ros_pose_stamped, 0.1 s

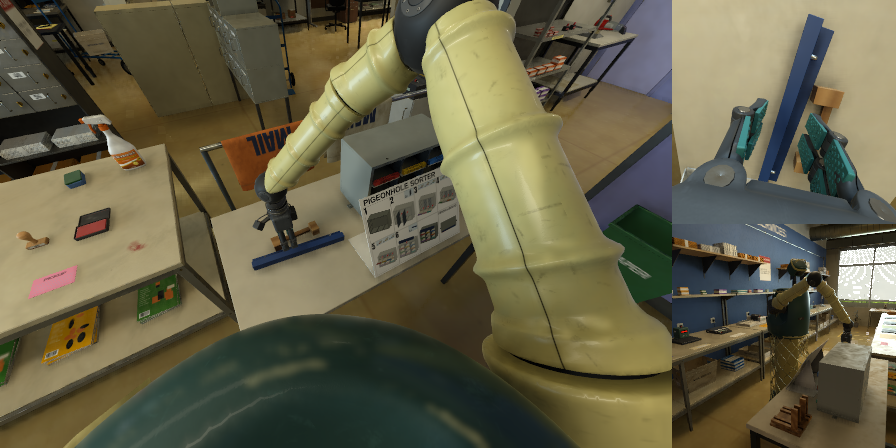R 555 239 114, -3 -3 -100, 86 50 -4, 52. Base. Head 8 51. Camera 125 10 767, 62 8 -78, 14 -99 0
pose: {position: {x: 0.5554, y: 0.2394, z: 0.1135}, orientation: {x: -0.498, y: -0.867, z: 0.022, w: 0.005}}
gripper: {position: 0.0520}
base: {forward: 0.0000, left: 0.0000, turn_left: 0.000}
head: {pan: 0.136, tilt: 0.897}

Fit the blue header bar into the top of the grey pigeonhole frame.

pose: {position: {x: 0.5603, y: 0.2309, z: 0.0984}, orientation: {x: -0.498, y: -0.867, z: 0.022, w: 0.005}}
head: {pan: 0.138, tilt: 0.897}
